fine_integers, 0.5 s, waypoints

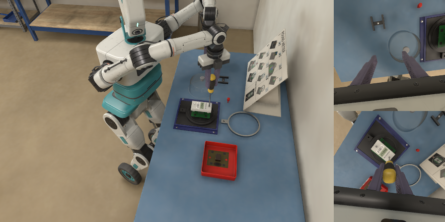R 464 44 233, 0 0 -100, 57 82 0, 29. L 320 270 180, 0 0 -100, 38 -92 0, 73. Base. Camera 829 -788 1057, -40 53 -75, 82 56 -5
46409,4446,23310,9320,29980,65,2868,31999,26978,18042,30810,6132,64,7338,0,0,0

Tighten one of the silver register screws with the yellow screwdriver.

46485,4561,23007,15230,27430,42,0,32048,26998,18064,30808,6130,62,7338,-2,1,1
